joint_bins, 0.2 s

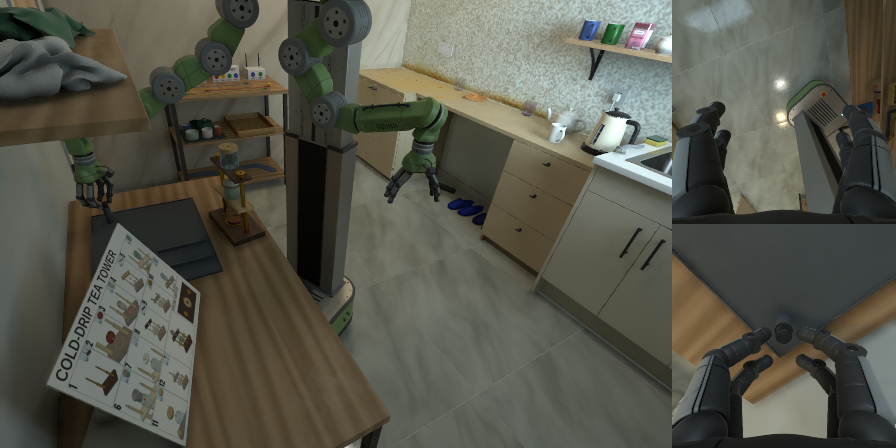R joints 30 32 18 23 155 87 101, 536 -462 86, 1 0 -100, 92 40 0, 27, tips 19 -21 147, 18 22 147, -18 22 147, -18 -22 147. L joints 96 -54 77 82 49 -134 86, 54 463 238, 0 0 -100, 67 -74 0, 126, tips 18 74 147, 18 -74 147, -18 -74 147, -18 74 147. Torso joints 846. Base. Camera 1018 765 791, -71 -42 -57, -54 84 7

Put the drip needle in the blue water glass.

128 128 128 128 128 128 128 35 128 132 128 128 126 128 128 126 128 128 131 128 128 128 128 128 128 128 128 255 128 128 128 128 128 128 128 128 128 128 128 128 128 128 128 128
